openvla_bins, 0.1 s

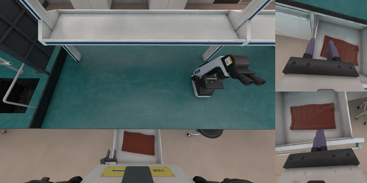R 83 599 683, 0 -42 91, 100 0 0, 0. L -191 455 684, -2 -51 86, 100 -2 1, 36. Base. Head 0 69. Camera 1691, 0 -36 -93

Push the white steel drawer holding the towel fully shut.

126 144 125 127 128 128 0 116 130 122 129 131 134 98 128 128 128 128 128
